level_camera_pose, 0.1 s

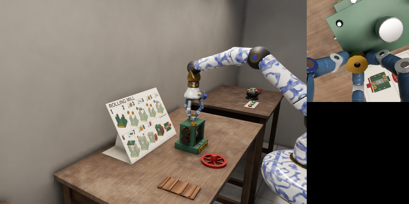R 211 441 1263, -1 100 -6, -100 -1 -3, 23, tips 0 -22 146, 18 10 146, -13 8 146. Base. Camera 1402, 0 28 96, 100 -1 0
R553610566499600494400499497023t500500500i500500500m500500500 B500500500

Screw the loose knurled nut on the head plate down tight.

R553610566500600494410502543008t500516493i481489489m518489488
